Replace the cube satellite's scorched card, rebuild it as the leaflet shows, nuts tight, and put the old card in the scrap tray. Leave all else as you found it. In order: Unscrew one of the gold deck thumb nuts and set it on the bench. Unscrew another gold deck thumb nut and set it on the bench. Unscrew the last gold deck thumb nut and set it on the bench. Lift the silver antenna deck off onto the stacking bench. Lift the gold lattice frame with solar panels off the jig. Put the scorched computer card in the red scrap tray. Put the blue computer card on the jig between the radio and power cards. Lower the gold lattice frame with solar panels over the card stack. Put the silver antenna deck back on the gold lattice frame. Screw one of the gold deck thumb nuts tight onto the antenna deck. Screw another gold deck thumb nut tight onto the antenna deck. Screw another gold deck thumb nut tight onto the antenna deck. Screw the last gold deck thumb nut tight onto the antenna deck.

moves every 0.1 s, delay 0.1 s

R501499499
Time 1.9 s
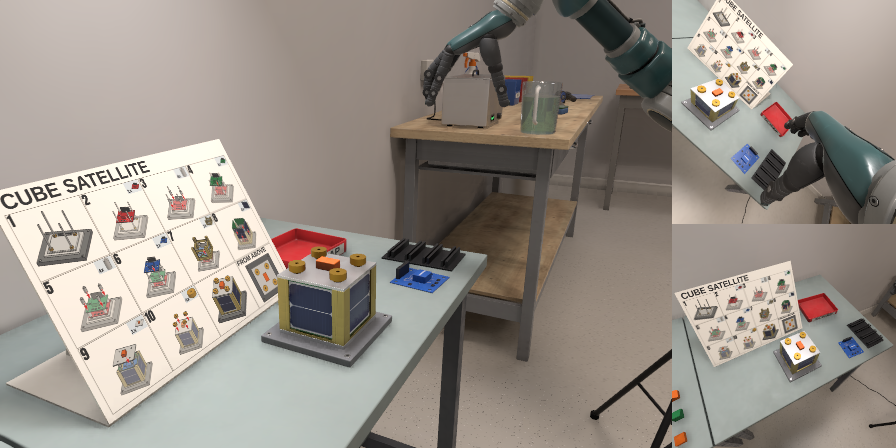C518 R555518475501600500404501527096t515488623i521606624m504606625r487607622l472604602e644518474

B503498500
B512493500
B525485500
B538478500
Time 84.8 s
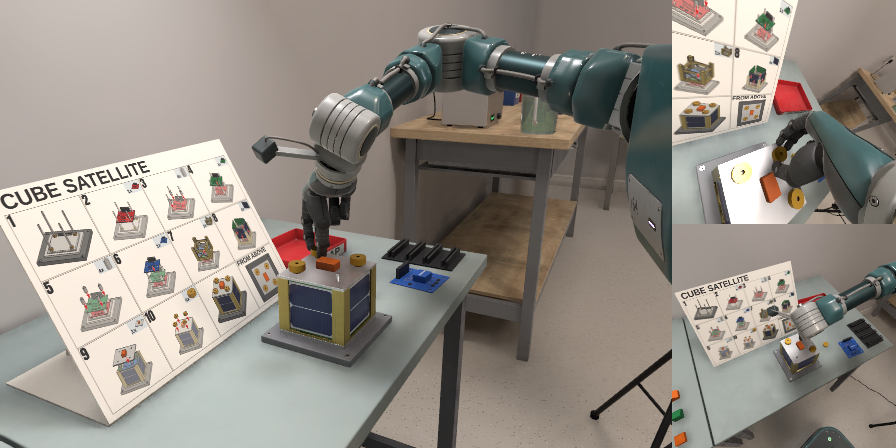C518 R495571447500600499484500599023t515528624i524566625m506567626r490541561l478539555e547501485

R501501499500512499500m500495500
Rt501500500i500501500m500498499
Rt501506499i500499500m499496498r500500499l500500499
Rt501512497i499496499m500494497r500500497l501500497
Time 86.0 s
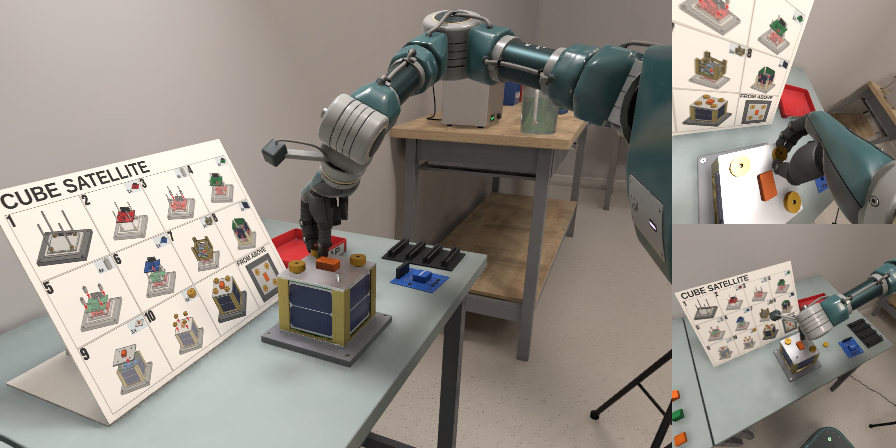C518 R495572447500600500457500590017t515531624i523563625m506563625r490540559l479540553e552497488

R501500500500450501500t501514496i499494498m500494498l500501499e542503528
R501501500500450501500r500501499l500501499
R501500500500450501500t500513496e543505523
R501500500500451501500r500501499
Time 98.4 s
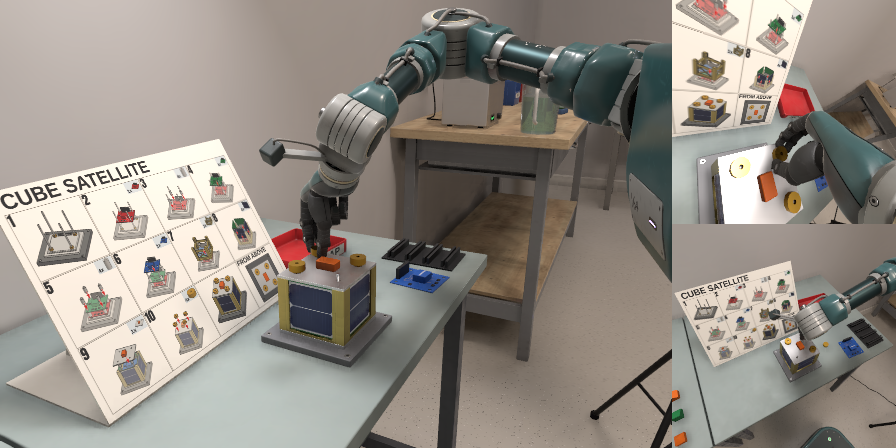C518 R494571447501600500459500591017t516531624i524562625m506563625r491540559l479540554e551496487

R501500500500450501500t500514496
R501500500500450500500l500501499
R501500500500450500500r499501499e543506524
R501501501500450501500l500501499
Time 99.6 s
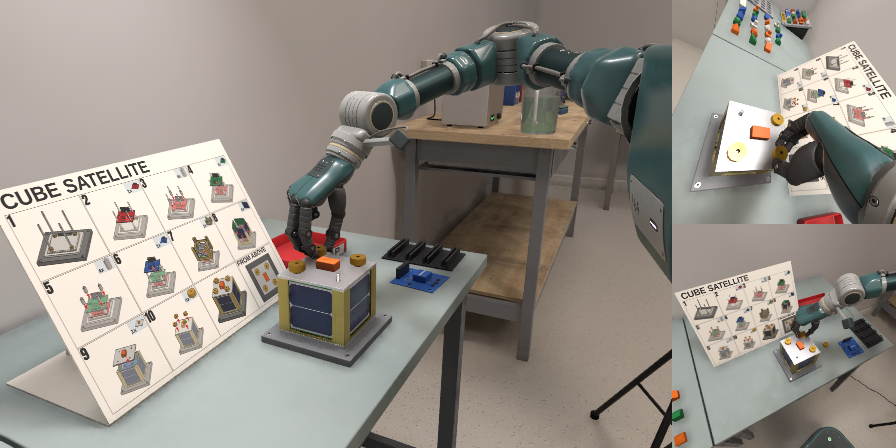C518 R495572447500600501422500437016t516532624i524563625m506563626r490543556l478542551e580502505

R500499500499497500500t500501500i500498500m500499500
R500499500499522499500t500499500i500500499m500501500
R501499500500535499500t499498500i500501500
R501499499500536499500t499498500i499501500m500502500
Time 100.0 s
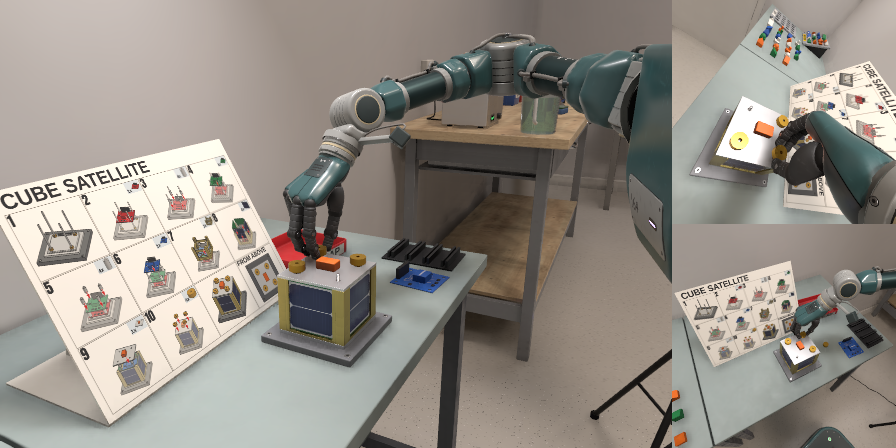C518 R495572447500600500429500430018t517531624i525565626m506564626r490543556l478542551e580505505

R501499498500535500500t500498500i499501500m500502500e503500501
R501499498500537500500t500499500
R501498498500540500500
R500497497500543500500m500501500
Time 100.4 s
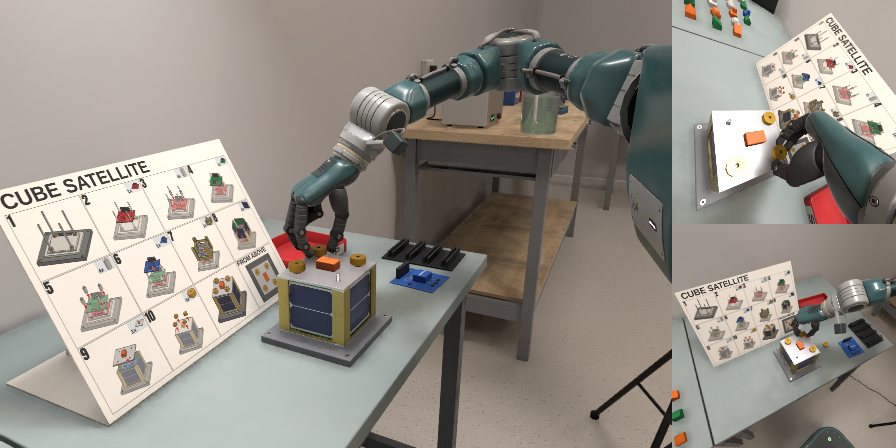C518 R495572448501600500404501473022t516529624i524567626m506566626r490543556l478542551e581503505

R500499497500549500500
R500500497500555500500
R500500497501558500500t500499500r500499502l500499501e451498476
R500499497501558499500r500499504l500499503
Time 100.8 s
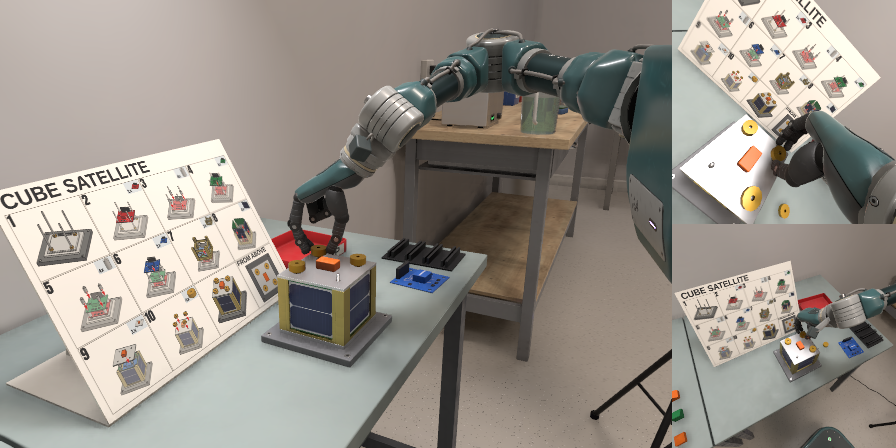C518 R495571447500600499408500538023t516529624i524567626m506567626r490543556l478542551e570504501

R500499498501558499500r500498502e452500468
R500500498500557499500r500500502e458501468
R501501498500550499500t499499501r500500502l500500502e467491470
R501501498500540499500i500495500m500496500r500499507l501498506e475482472
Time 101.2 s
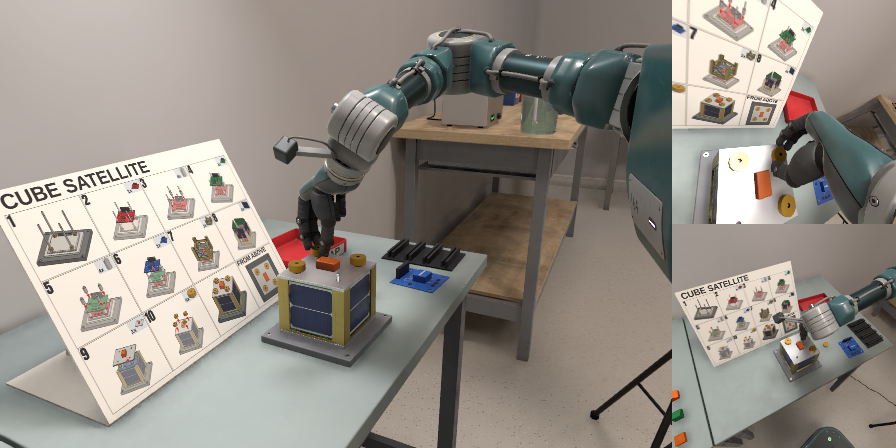C518 R494571447499600499463500593024t516528624i524567626m506567626r490541559l478541553e551503489

R501501498501527499500t499499500i500494499m500494499e484484480
R501501498501516499500i500494500m500494500e491490488
R501501498500507499500t500506499i499498499m500498499
Rt501511498i499497499m500496498r500500498l500501498
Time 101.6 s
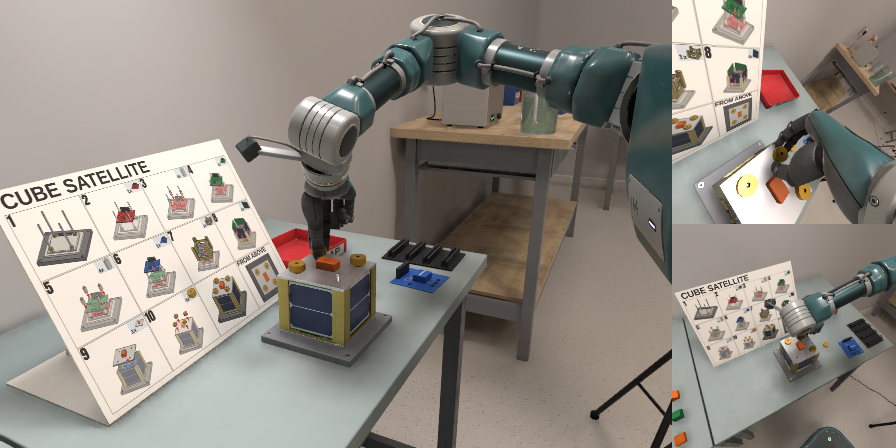C518 R494571447499600501504500600021t515527624i524562626m506564626r490540566l479539559e544498481

R501500498t501515496i499494498m500494497r500500497l501500497
Ri499493498m500493497r500500497l501500497
Ri498492498m500492497r500500497l501501497
R501499499500491500500t501512497r500500497l501500498
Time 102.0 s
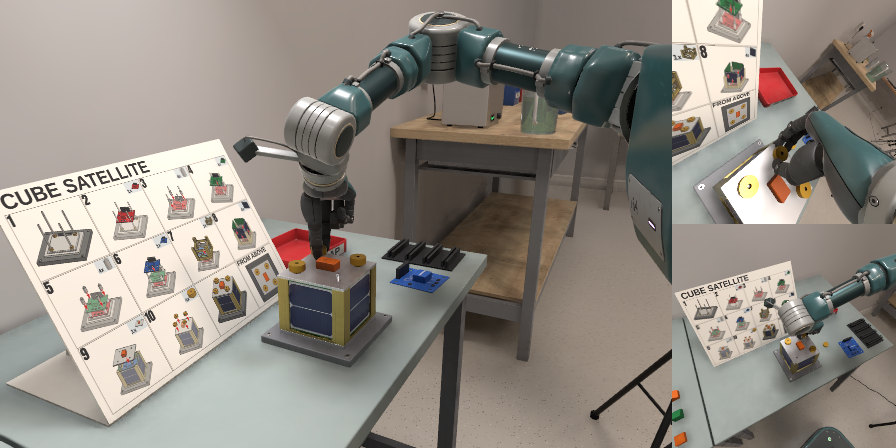C518 R494572447500600500506500600016t515531624i524562625m506564625r490540563l479539557e544498480

R501498499500478500500r500500497l500500498
R501498499500465500500r500500497l500500498e518492516
R501497499500456500500
R501497499500451501500t499513496m500493497r500501498l500501498
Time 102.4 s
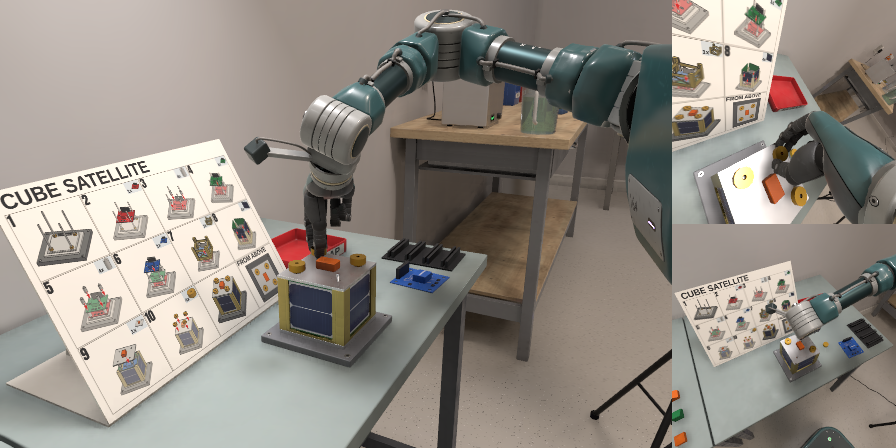C518 R494571447500600500480500598017t516531624i523562626m506563625r490540559l479540554e547496484

R502497500500450501500e539498530
R502496500500450501500
R501497500500450501500i499493497r499501499l500501499
R501497500500450501500e544506525
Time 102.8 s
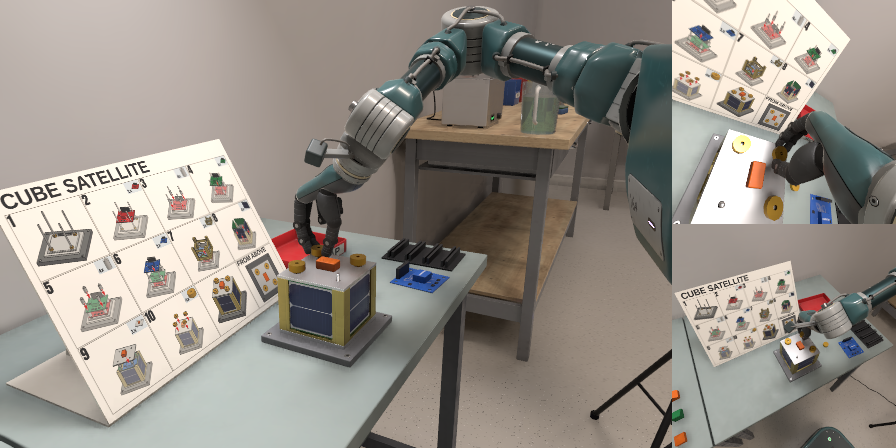C518 R495571447501600500422501563017t516531624i523562626m507563625r491541558l479540552e561495495

R501497500500450501500
R501496500500453501500m499493497r500501499
R500497501500458501500e524500509
R500497501500462501500
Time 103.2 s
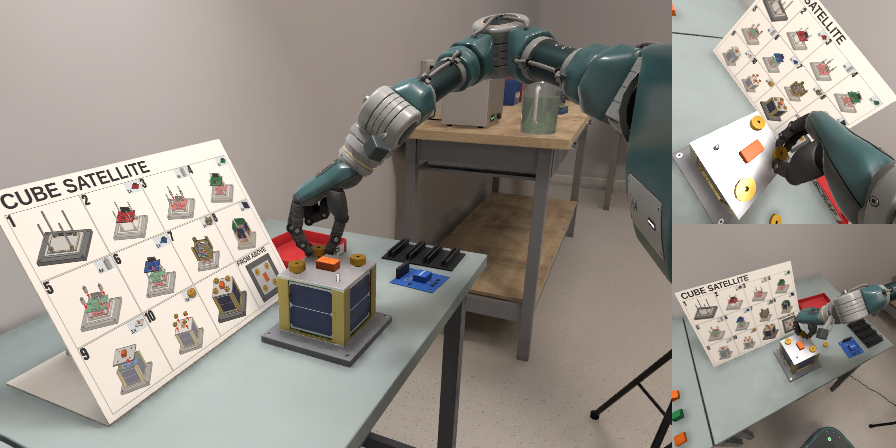C518 R495571447501600501400501499017t516532624i524563625m506564626r490542557l478541551e577497503

R499496501499464501500
R499497501499466501500e506514505
R499499501500467500500e500527505
R500500501500466500500
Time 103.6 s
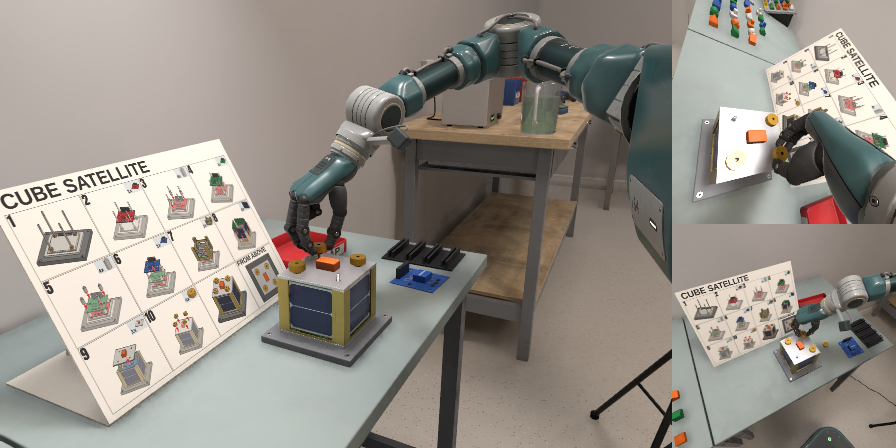C518 R495571447500600501414500449016t515532624i524563625m506564625r490542556l478541551e581498504

R500500501500466500500
R500499500499476500500
Rt498512496i499492498r500501499
hold
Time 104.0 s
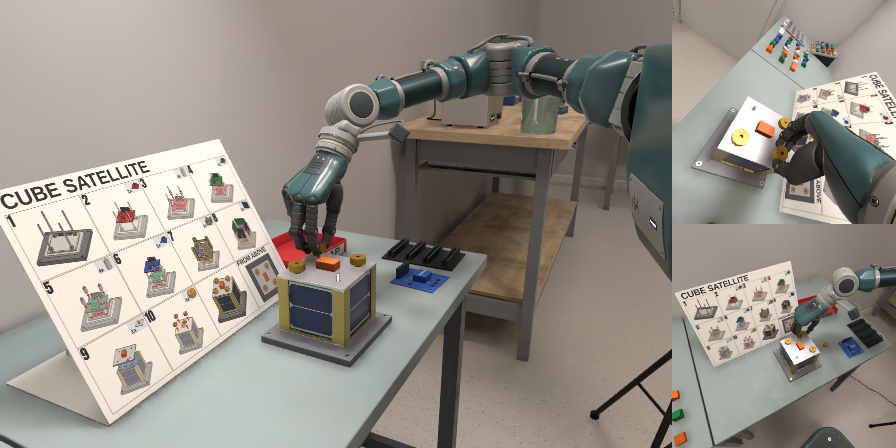C518 R495571447499600500443500418016t515532624i524563625m506564625r490542556l478541551e578506505

hold
R500499500500500499500
R500497500
R500495500
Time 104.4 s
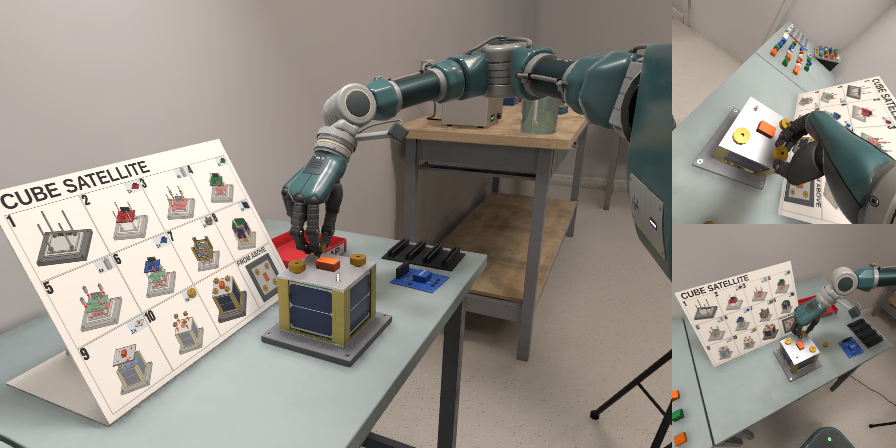C518 R495570447499600500445500416016t514532624i524562625m506564626r490543556l478541551e578507505

R500494500
R500494500
Rt502512497i499495499
hold
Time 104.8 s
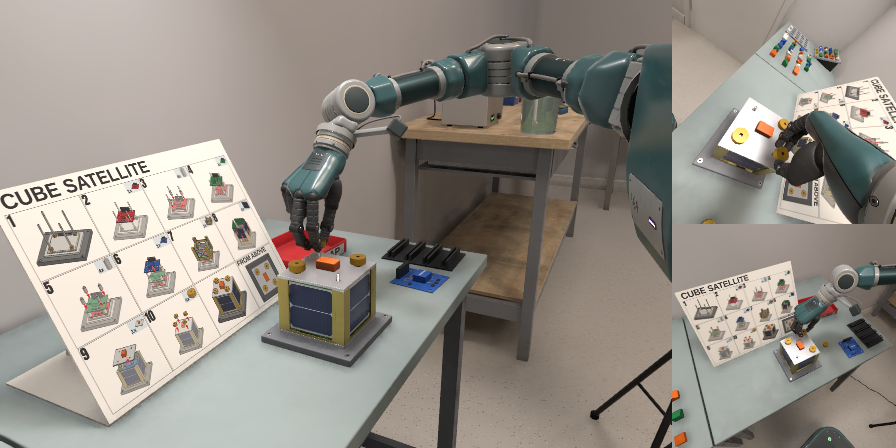C518 R495569448500600500445500417016t512531624i524561625m506564625r490543556l478541551e578506505

Rt503513496
hold
R501499499
R502494502500501500500
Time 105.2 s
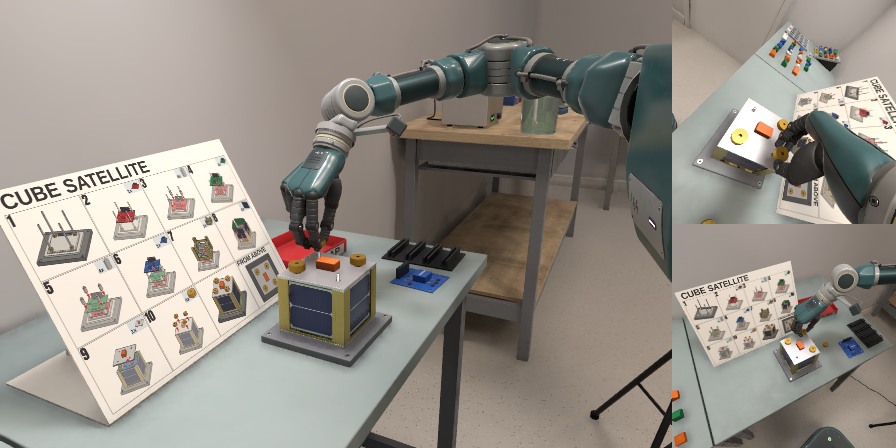C518 R495569448500600500445500417016t513532624i524562625m506564625r490543556l478541551e578506504

R503489506500503500500t503512497i499493498
R506491518500507500500
R510498530500510500500
R513507541500514500500e534504509
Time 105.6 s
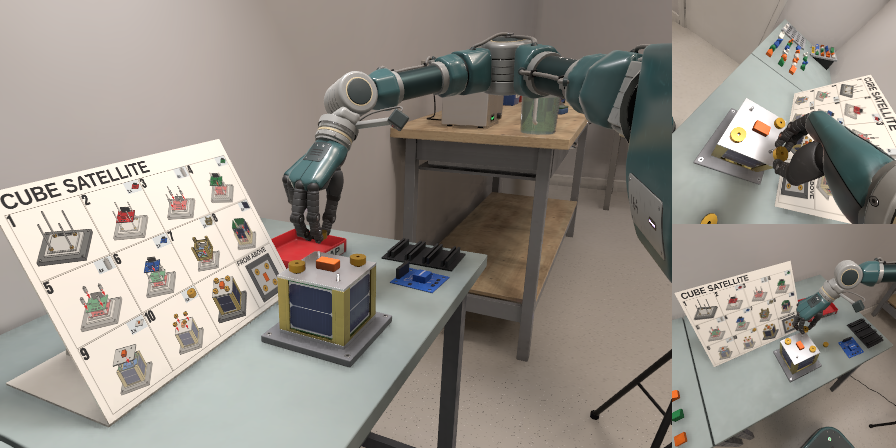C518 R495566451500600500441500419016t514531624i524562625m506563625r490543556l478541551e581506505

R514513544500517500500
R512523540501519500500
R510532533501519500500
R507541524501518500500
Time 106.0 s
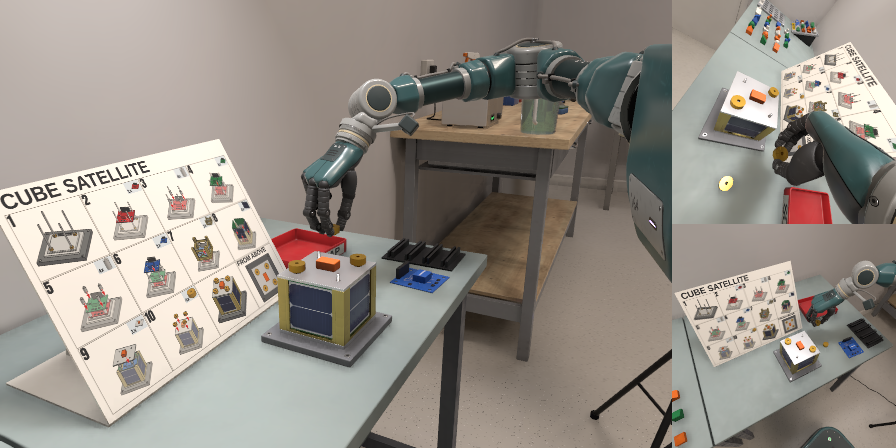C518 R501571468500600500425500434016t515531624i524561625m506563625r490543556l478541551e594508508

R505545516500517500500
R504545508500514500500
R502540503500511500500e494506499
R501531500e491503499
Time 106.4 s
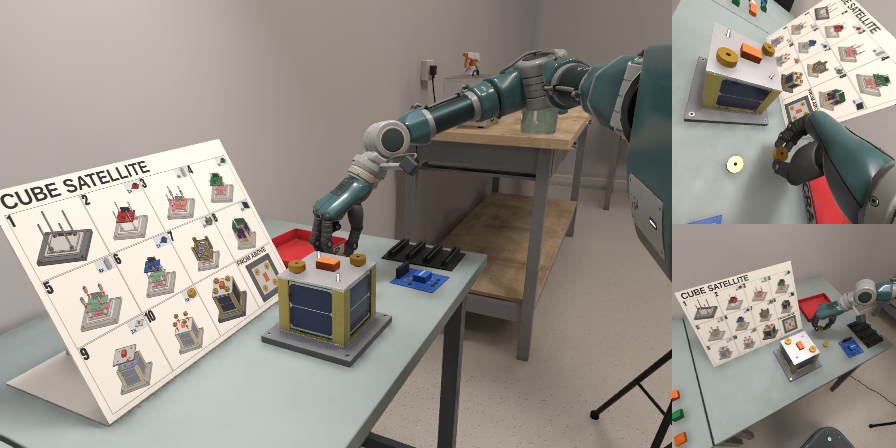C518 R503589476500600500411500454016t515531624i524561625m506563625r490543556l478541551e598513509

R500522499501502501500
R501512499
R501505498t501511497i499495498m500495498
R501501498t500504499i499498499m500498499
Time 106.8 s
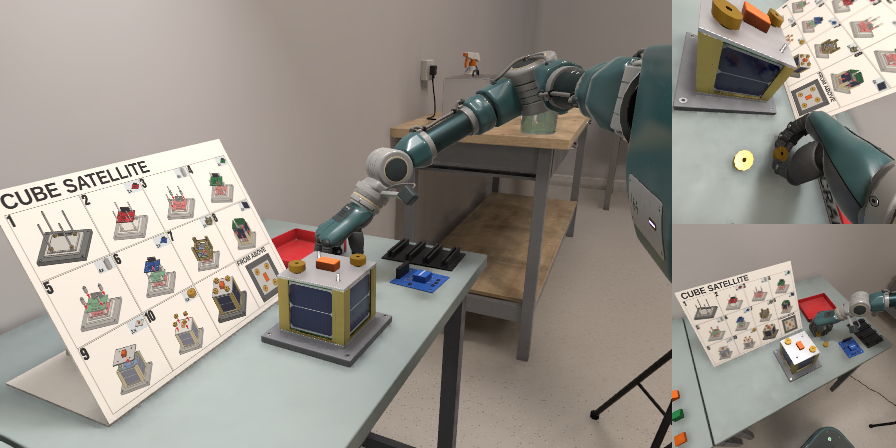C518 R503599476500600500409500459016t515531624i524561625m506563625r490543556l478541551e595514509

Rt500499500i500501500m500501500
Rt500499500i500501500m500501500
Rt500498500i500502500m500502500
Rt500498500i500503500m500502500
Rt501495500i500506500m500505500r500499501l500500501
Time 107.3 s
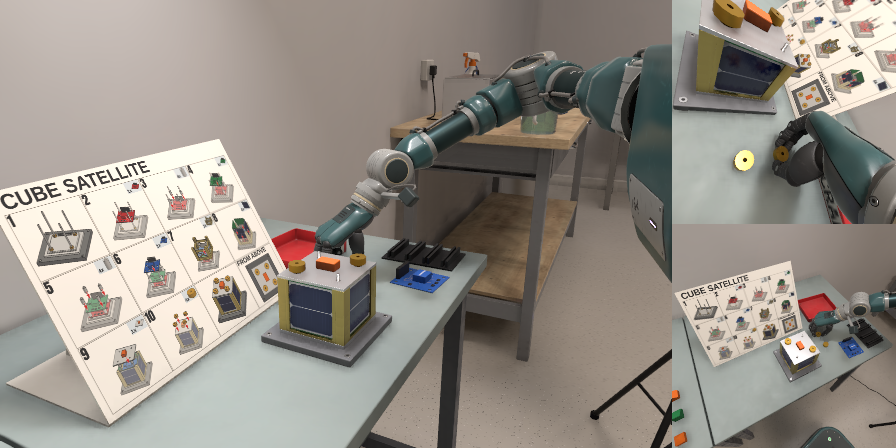C518 R503599476500600500409500459020t514529624i524564625m506566625r490543556l478541551e595514509

Rt501494500m500504500r500498504l500499503
Rt501494501m500502500
Rt501495501r500499506l501498505
Rt500495501i499500500r500499505l500500503
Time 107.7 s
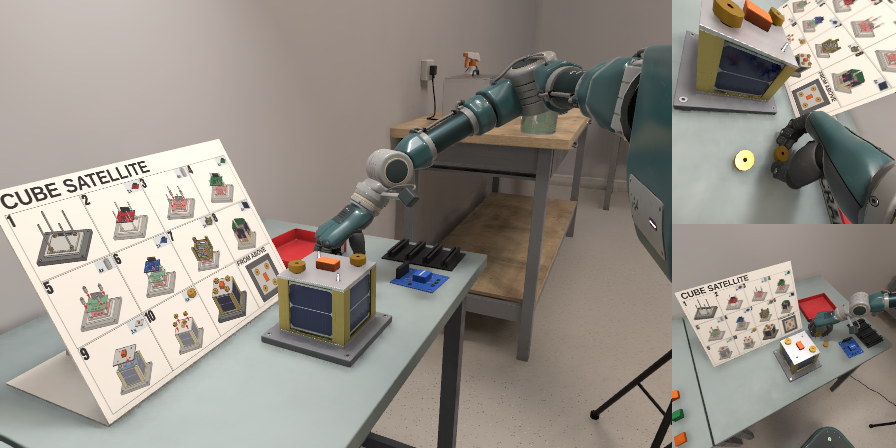C518 R503599476500600500409500458029t515526624i524569625m506570625r490541559l478540554e595514509

Rr500499504l500500503
Rr500500502l500500502
Rr500500502
Rl501500501
Rl501500501
R501495499500501500500t500501500m500499500
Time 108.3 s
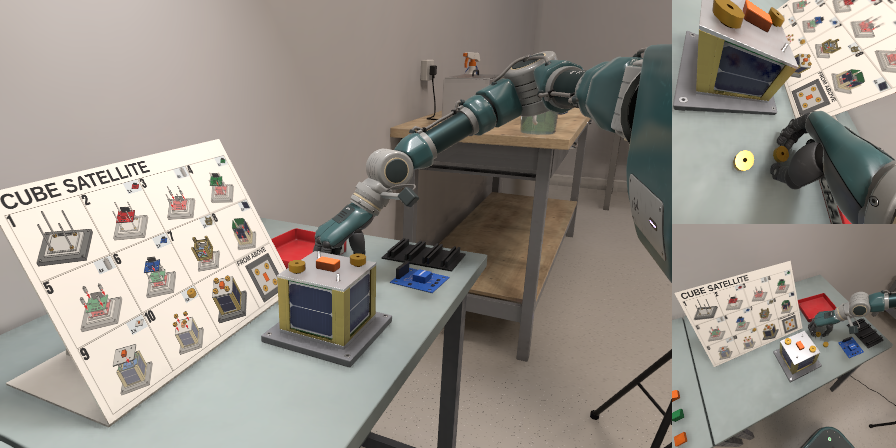C518 R503599476500600500409500458030t515524624i523569625m506569625r490540565l479540558e595514509

R501484499500502500500t500507499i500497500m500497499r500500499
R500469497500507500500t501513497i500495499m500495498r500500497l500500497
R500458494500518500500t500499500i501500500m501500500r500500501l500500501
R499454491500527500500t500495501i500502500
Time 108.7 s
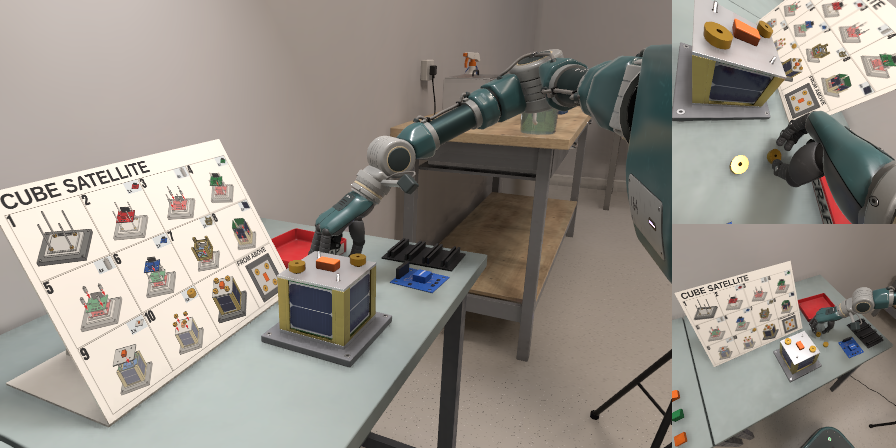C518 R503591476500600500406500465018t516532623i523565625m506566624r490540564l479540557e597513509

R497453487500533500500r500500502l500500502
R495455483499536500500
R491458474499540499500
R488463465500543499500
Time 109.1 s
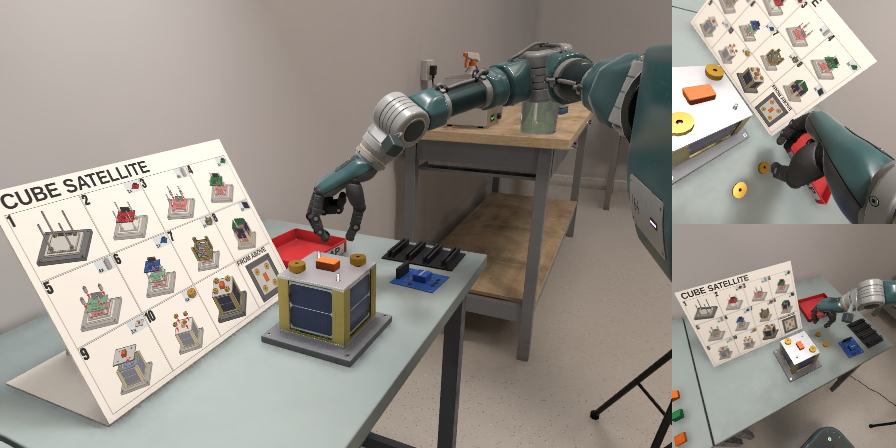C518 R501573471500600500401500511027t515526624i523568625m507568625r490540566l479539560e598509509

R485471455501546499500e426476479
R483480449500548499500e413474465
R481489445500547499500e410480453
R481494443500545499500e415488443
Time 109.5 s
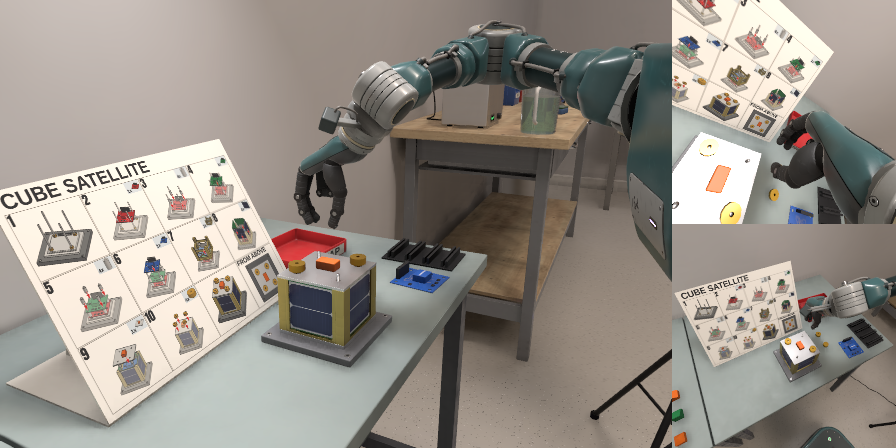C518 R494562454499600499427500568027t515525624i523568625m507568625r490540566l479539560e572500501

R484500447501539499500e429496442
R487504454500531499500e447493446
R491510468500521499500e466491458
R496514484500511500500e483495477
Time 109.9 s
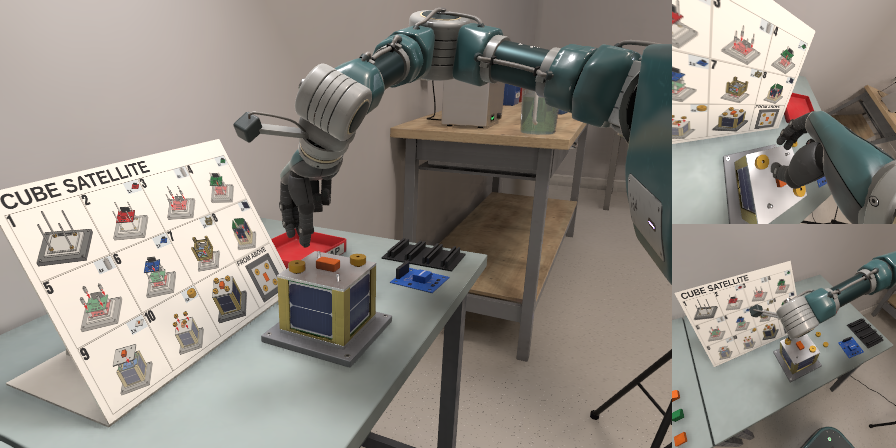C518 R488562434500600500469500595027t515525624i523568625m507568625r490540566l479539560e543497480

R500513495500504500500e493501491
hold
hold
R500500498
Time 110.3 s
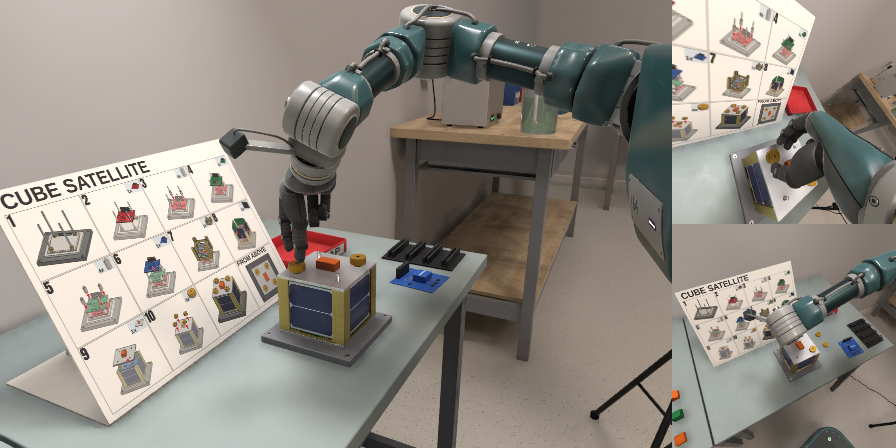C518 R487566433500600500475500597027t515525624i523568625m507568625r490540566l479539560e539495473

hold
hold
hold
R501505499
R501511499
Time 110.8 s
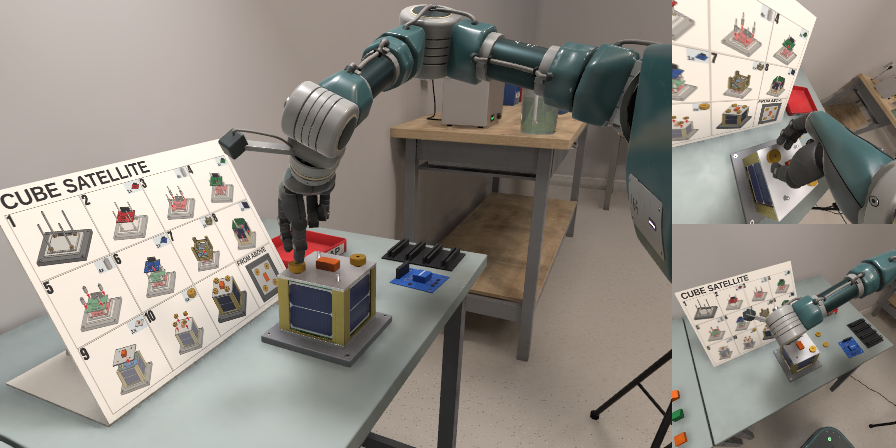C518 R487566432500600500475500597027t515525624i523568625m507568625r490540566l479539560e538495473

R501514499
R501512499
R501507499
hold
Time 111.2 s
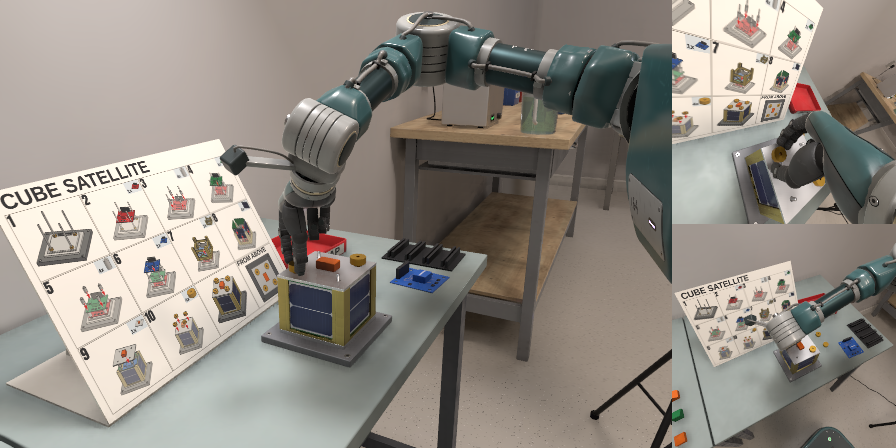C518 R487572432500600500475500597027t515525624i523568625m507568625r490540566l479539560e538498473

hold
Rt500503500i500498500m499498500
Rt500505500i500496500m499495500
Rt500505500
Rt500504500i500496500m500495500
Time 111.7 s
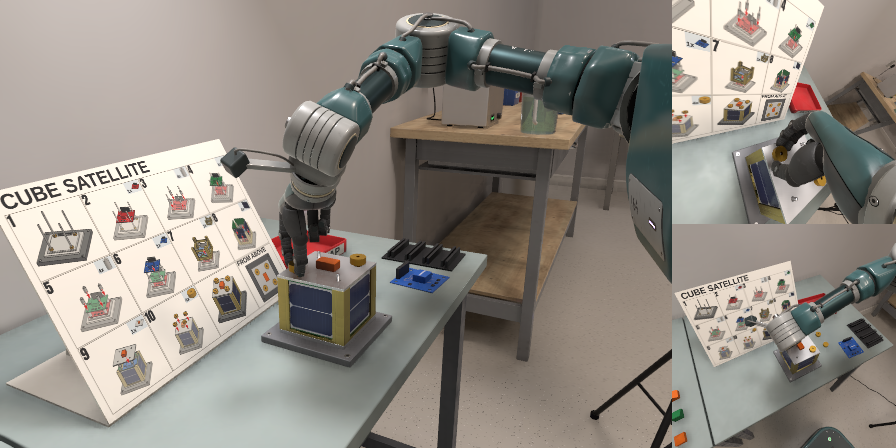C518 R487572432500600500475500597021t515529624i523565625m506565625r490540566l479539560e537499473

Rt500499500i500496500m500499500
Rt500501500i500501500
Rt500507498i500499499m500497498r500500499l500500499
Rt501513497i499496499m500495498r500500497l500500497
Rt501515495i499494498m500494497l501500497
Rt501514496r500500497
R500499499i499494498m500493498r500500497l501501498
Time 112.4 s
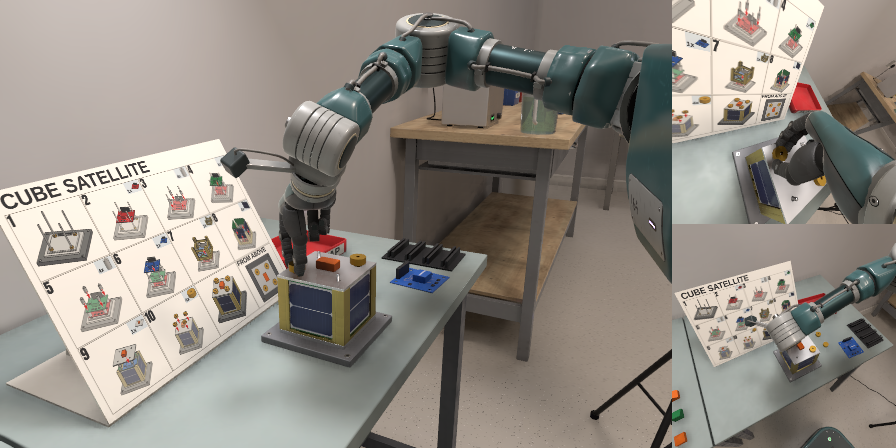C518 R487572432500600500475500597017t516531624i523563625m506563625r490540563l479539557e537499473

Rr500500497l500500498
Rr500500497l500500498
Rr500500497l500500498
R500499499500493500500
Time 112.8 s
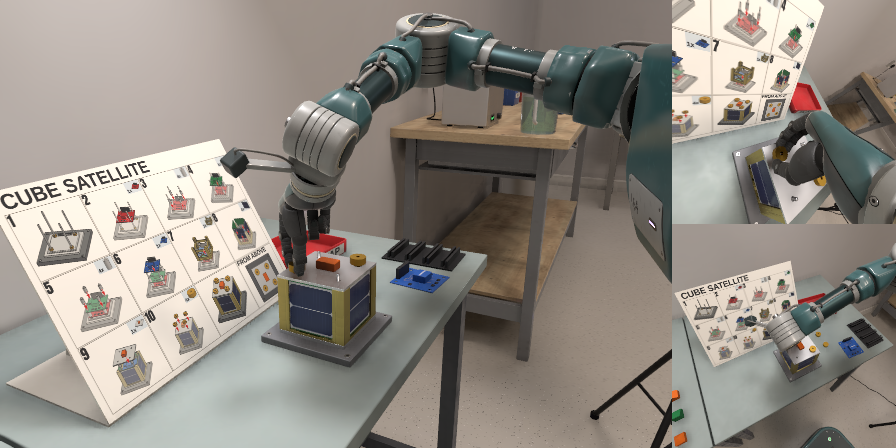C518 R487572432500600500475500597017t515531624i523563625m506563625r490540560l479540554e537499473

R501499499500480500500r500501498l500501498
R501499500500465500500e518492520
R501499500500452501500
R501499500500446501500r499501499l500501499e535494535
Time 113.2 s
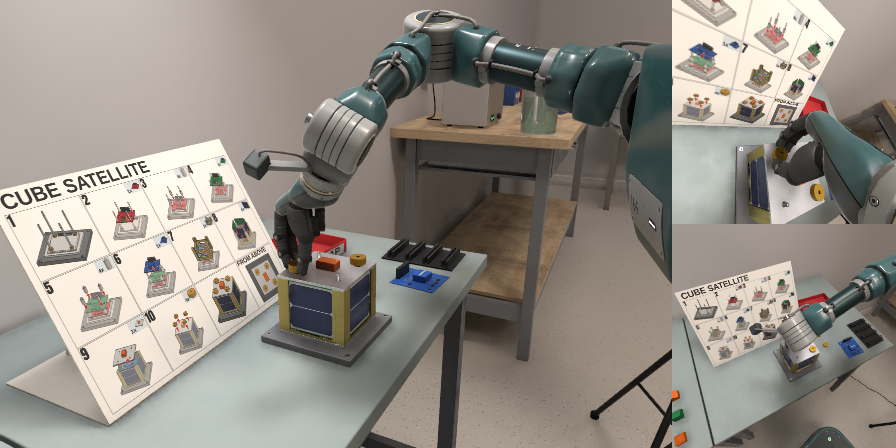C518 R487572433501600500444500583017t516530624i523563625m506562625r491541558l479541552e541497477

R501499501500443501500
R500499500500444500500
R500499501500445500500t499514496r500501499e539504530
R500499500500449501500e532497521
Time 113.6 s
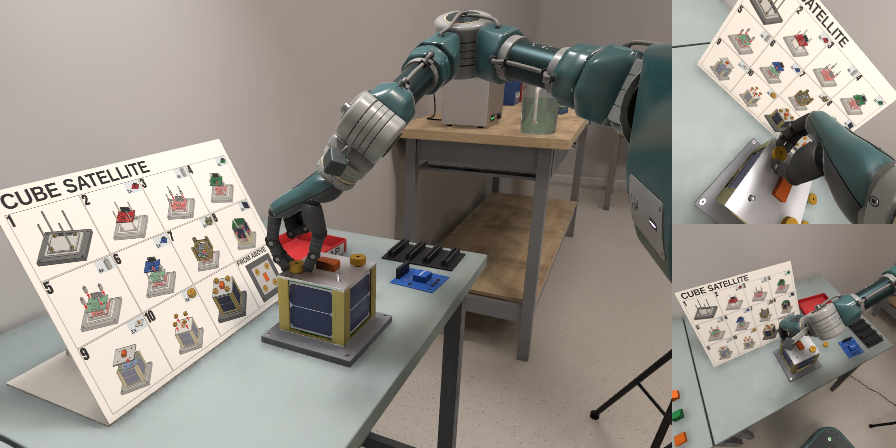C518 R487572433501600500402501520017t517530624i523563625m506562625r490541557l478542551e556497491

R501499500499457501500e522491511
R501499500499463501500
R500499500500467500500
R500499500500468500500
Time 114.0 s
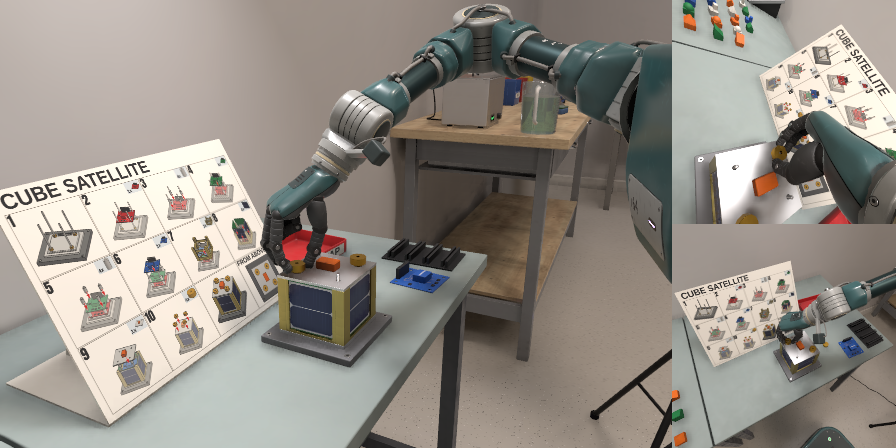C518 R487572433500600501408500461016t516532624i523564625m506562625r490542556l478542551e565494496

R500499500500469500500e503521507
R500499500499469500500
R500500500499467500500
R501500499500463500500t499511497i499491498r500501499
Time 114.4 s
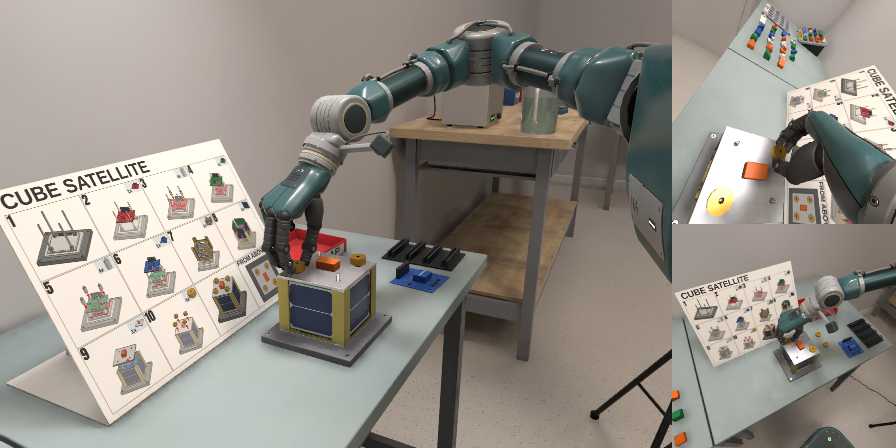C518 R487572434500600501433500426016t516533624i523565625m506562625r490542556l478542551e566500498

R501500499500459500500
R501500499500454499500e474520486
R501500499500448499500
R501500499501444499500e461510471
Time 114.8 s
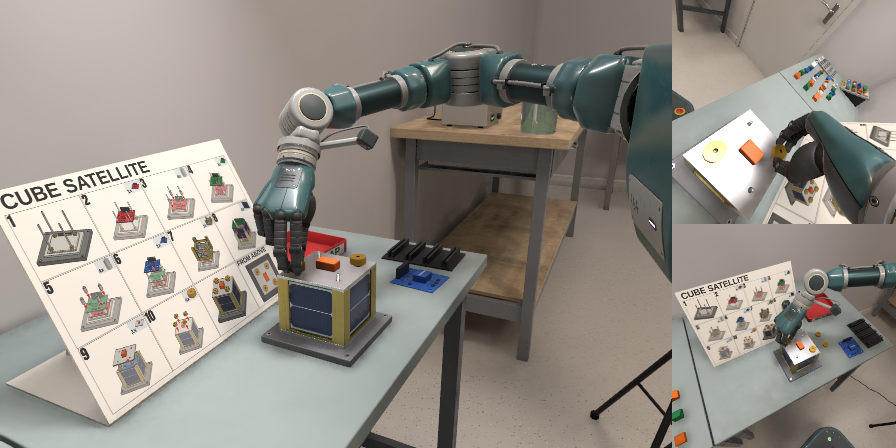C518 R487572433499600500486500401016t515533624i524566626m506562625r490543556l478542551e560509496

R502500499501442499500
R502499499501442499500e459503461
R502500499501443498500
R502500499502448499500t502510497m500493497
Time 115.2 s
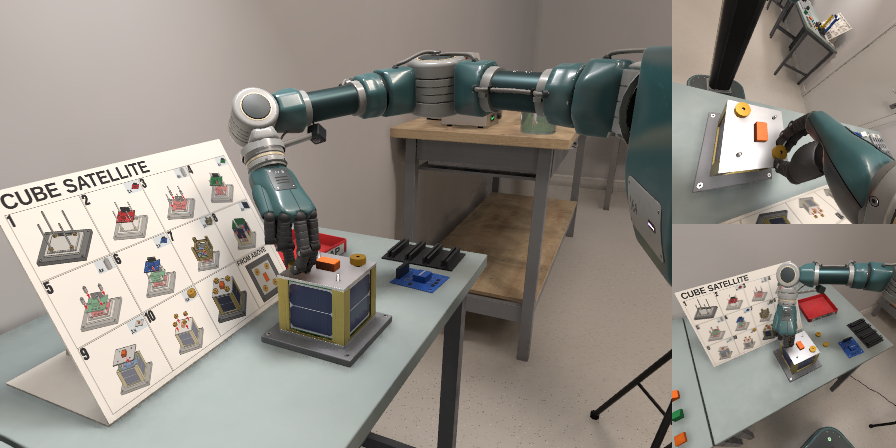C518 R486572433499600499561500421016t514533624i524565626m506563625r490543556l478542551e545513484

R502500500502456499500t503509497e476498468
R502499501501482499500t501504499i500497499m500497499
R501499501501512499500t500501500i500501500m500501500
R501498502500536500500t500500499i500502500m500502500
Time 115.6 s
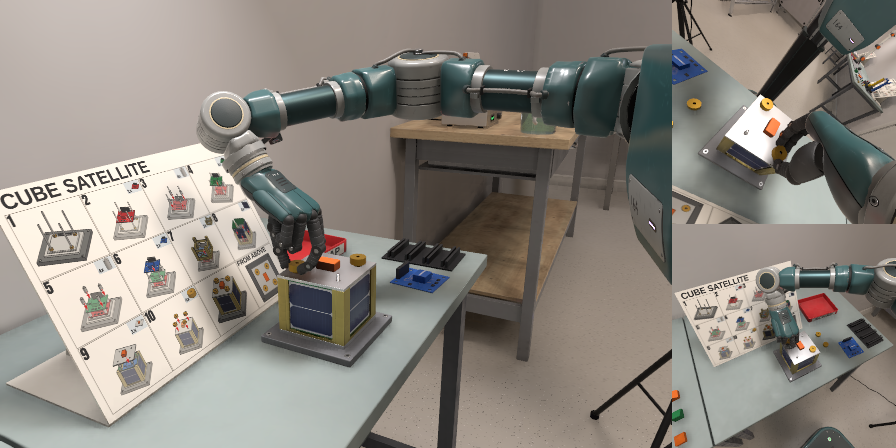C518 R487572433500600500589500454017t513532624i524565625m506563625r490543556l478542551e535512473

R502498502500549500500t501499500i500502500m500502500e526500532
R502498501500555499500t501498500i500503500m500501500
R501497499499557499500e537495536
R500498499499557500500t500498500i500501500m500498499
